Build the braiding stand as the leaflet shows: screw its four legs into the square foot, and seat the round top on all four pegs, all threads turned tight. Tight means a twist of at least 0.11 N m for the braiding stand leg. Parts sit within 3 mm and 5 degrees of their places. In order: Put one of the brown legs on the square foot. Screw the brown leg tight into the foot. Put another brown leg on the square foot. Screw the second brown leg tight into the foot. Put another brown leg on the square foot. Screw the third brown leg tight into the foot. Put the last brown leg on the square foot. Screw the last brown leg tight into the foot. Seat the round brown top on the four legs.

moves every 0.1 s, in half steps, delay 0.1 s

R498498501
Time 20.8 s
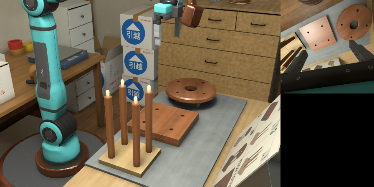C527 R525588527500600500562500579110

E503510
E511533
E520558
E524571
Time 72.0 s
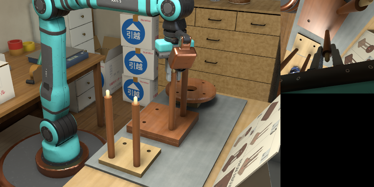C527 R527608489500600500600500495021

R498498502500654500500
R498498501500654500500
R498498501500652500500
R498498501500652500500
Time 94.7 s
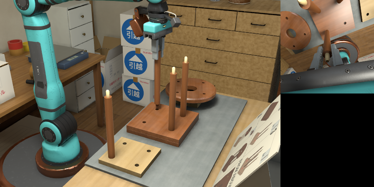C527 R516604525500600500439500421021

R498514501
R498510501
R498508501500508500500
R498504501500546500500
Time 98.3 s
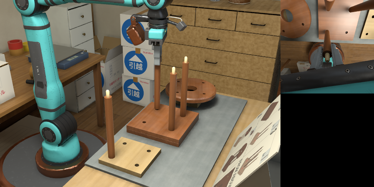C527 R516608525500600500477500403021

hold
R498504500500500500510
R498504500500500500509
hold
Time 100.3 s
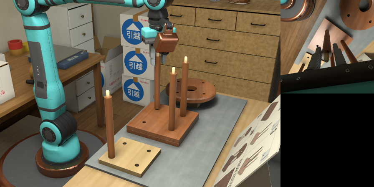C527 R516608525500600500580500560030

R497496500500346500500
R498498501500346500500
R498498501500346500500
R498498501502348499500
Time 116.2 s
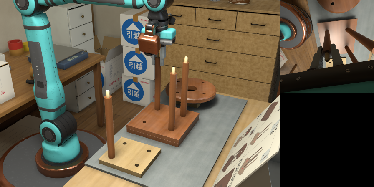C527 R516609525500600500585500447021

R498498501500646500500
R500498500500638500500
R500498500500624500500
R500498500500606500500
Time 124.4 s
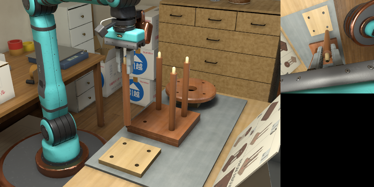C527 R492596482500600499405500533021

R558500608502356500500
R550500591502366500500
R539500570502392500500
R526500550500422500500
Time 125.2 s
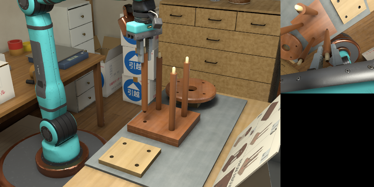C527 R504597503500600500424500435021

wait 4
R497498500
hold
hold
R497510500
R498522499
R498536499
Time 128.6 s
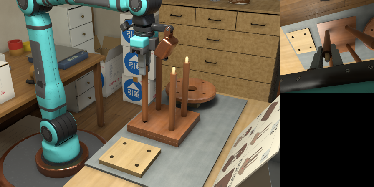C527 R504607502500600500571500570021

R500504500500656500500
R498504499500654500500
R498504499500654500500
R498504500500654500500
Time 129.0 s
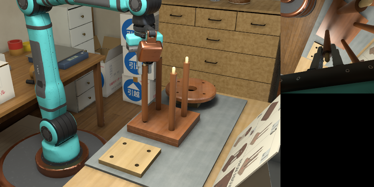C527 R504607502500600500600500504021

R498504500500656500500
R498504501500656500500
R498504501500656500500
R498502501500654500500
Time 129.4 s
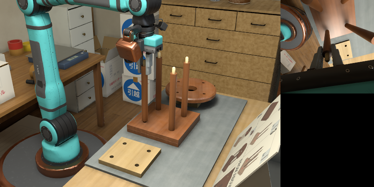C527 R504607502500600500570500428021

R499502502500654500500
R500502500500654500500
R498502500500648500500
R498502500500608500500
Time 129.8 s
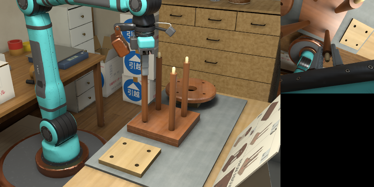C527 R504608502500600500494500400021

R498502500500564500500
hold
hold
hold
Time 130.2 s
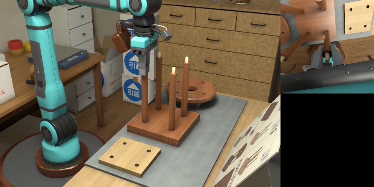C527 R504608502500600500458500409021

hold
R498502501500500500510
R498502501500500500509
hold
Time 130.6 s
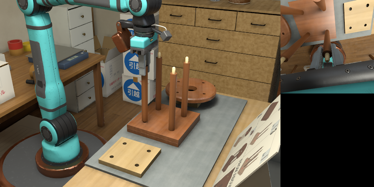C527 R504608502500600500458500409031

hold
R498498501500492500500
R498498501500454500500
R498498501500408500500
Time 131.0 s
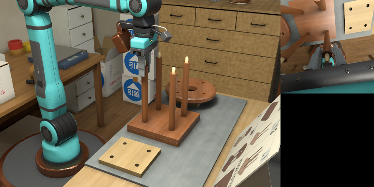C527 R504608502500600500463500407030

R499498503500372500500
R499496502500356500500
R498496502500350500500
R500496502500348500500
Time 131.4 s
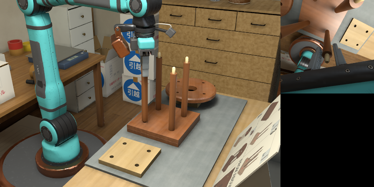C527 R504608502500600500543500410030

R499498502500346500500
R499498502500346500500
R499498501500346500500
R498498501499346498500
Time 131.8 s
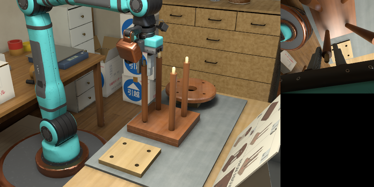C527 R504608502499600500596501472030

R498498501499346498500
R498496500500348498500
R498496502500348500500
R498496501500348500500
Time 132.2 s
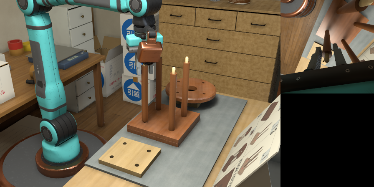C527 R504608502500600500590500543030

R497498501500346500500
R497498500500346500500
R498498501500346500500
R498498501500346500500
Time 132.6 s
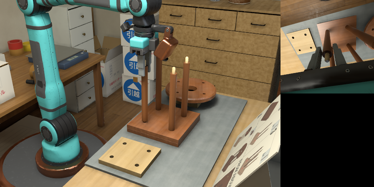C527 R504608502500600499528501596030

R498496501502346499500
R498496500502346500500
R498496502502348500500
R499498502500348500500
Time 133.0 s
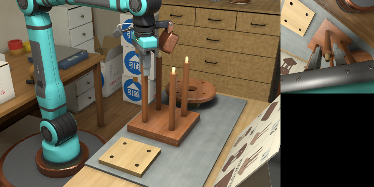C527 R504608502500600500447500585030

R499498502500346500500
R499498501500346500500
R498498501500346500500
R498498501500346500500
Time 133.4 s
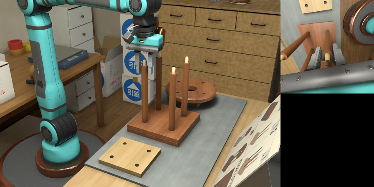C527 R504608502500600500402500518030

R498498500500346500500
R498496502500354500500
R500496502500394500500
R499498502500438500500
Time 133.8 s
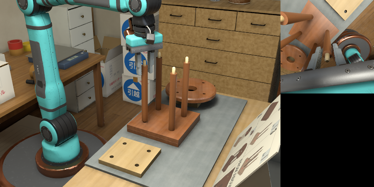C527 R504607502500600500417500444030

hold
R497498500500492500470
hold
hold
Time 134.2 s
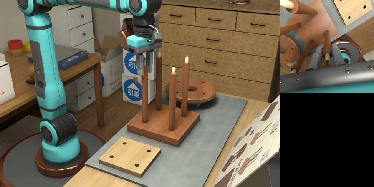C527 R504608502500600500424500435021

hold
R499498502500508500500
R499498502500546500500
R499498502500592500500
R499498502500628500500
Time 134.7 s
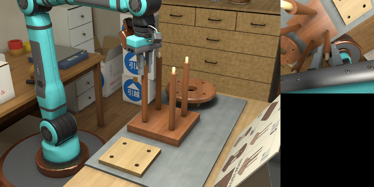C527 R504608502500600500417500444021

R499498502500644500500
R499498502500650500500
R498498502500652500500
R498498502500654500500
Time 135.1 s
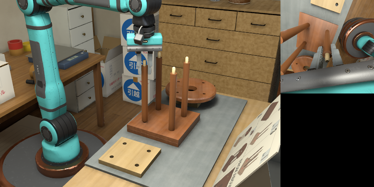C527 R504608502500600500402500518021

R498498501500654500500
R498498501500654500500
R498498501500654500500
R499498502500654500500
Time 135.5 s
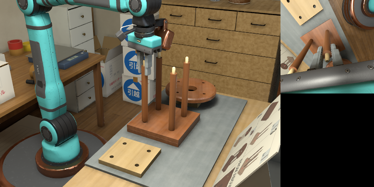C527 R504608502500600500456500590021

R499498502500654500500
R500498502500652500500
R500498502500652500500
R500498500500654500500
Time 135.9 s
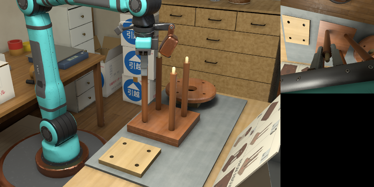C527 R504608502500600500528500596021

R500498500500654500500
R500498500500654500500
R499498501500654500500
R499498502500654500500
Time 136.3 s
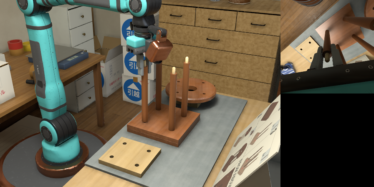C527 R504608503500600500590500544021

R500498500500654500500
R500498500500654500500
R498498500500654500500
R498498501500654500500
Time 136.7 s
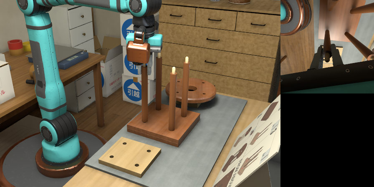C527 R504608503500600500593500462021

R498498501500652500500
R498498501500652500500
R499498502500654500500
R497498501500654500500
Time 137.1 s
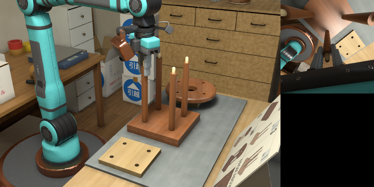C527 R504608503500600500534500406021

R498498500500646500500
R498498500500606500500
R498498500500562500500
hold
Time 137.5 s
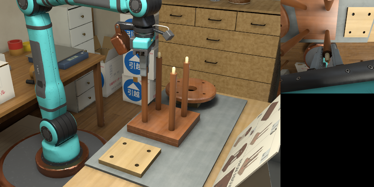C527 R504608502500600500461500408021

hold
hold
hold
R498498501500500500510
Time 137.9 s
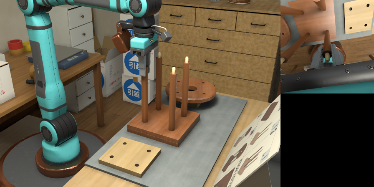C527 R504608502500600500457500410021

R498498501500500500509
hold
hold
R499498503500492500500
R499498503500454500500
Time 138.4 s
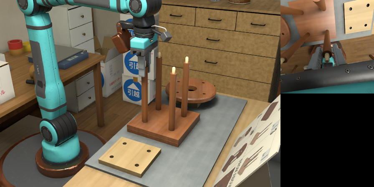C527 R504608502500600500458500409030

R499498503500408500500
R498498501500374500500
R498498500500356500500
R498496500500350500500
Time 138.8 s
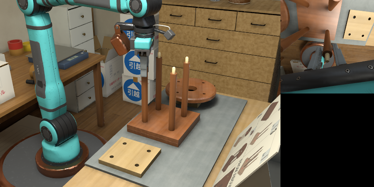C527 R504608502500600500503500400030

R498496502500346500500
R497498501500346500500
R499498502498346499500
R499498501499348499500
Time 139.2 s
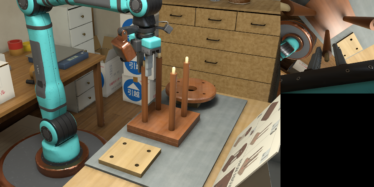C527 R504608502499600500583501444030

R498498501499346498500
R498498501500346500500
R498498502500346500500
R498498502500348500500
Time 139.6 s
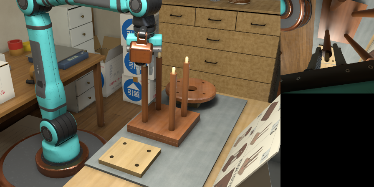C527 R504608502500600500599500513030

R498498501500348500500
R497498501500346500500
R499498502500346500500
R498498501502346499500
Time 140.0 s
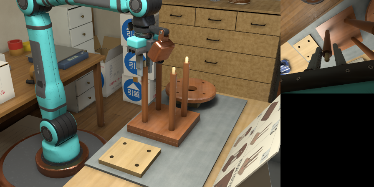C527 R504608502500600500557501582030

R498498501502346499500
R498498501502346499500
R498498500500348500500
R498498502500348500500
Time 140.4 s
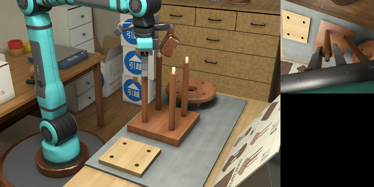C527 R504608502500600500476500597030

R497498501500348500500
R499498502500346500500
R499498501500346500500
R498498501500346500500
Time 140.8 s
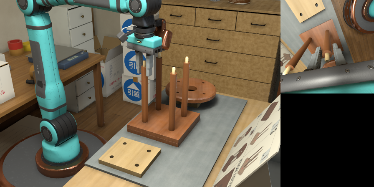C527 R504608502500600500412500548030

R498496501500346500500
R498496500500346500500
R498498502500354500500
R500498502500394500500
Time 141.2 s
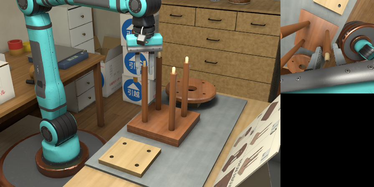C527 R504608502500600500406500467030

R499498502500438500500
hold
R499498502499492502470
hold
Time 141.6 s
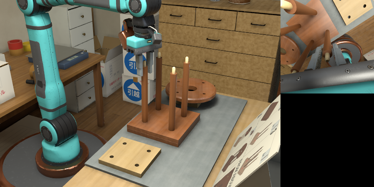C527 R504608503500600500424500435030

R499498502500500500500
hold
R499498502500508500500
R499498502500546500500
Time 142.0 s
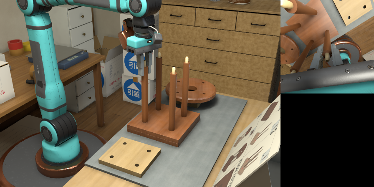C527 R504608502500600500424500435021

R499498502500592500500
R499498502500628500500
R499498502500644500500
R497498501500650500500
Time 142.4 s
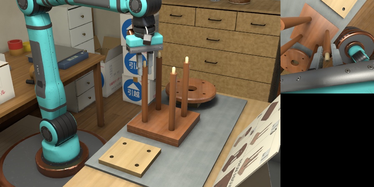C527 R504608502500600500401500487021

R498498502500652500500
R498498502500654500500
R498498501500654500500
R498498501500654500500
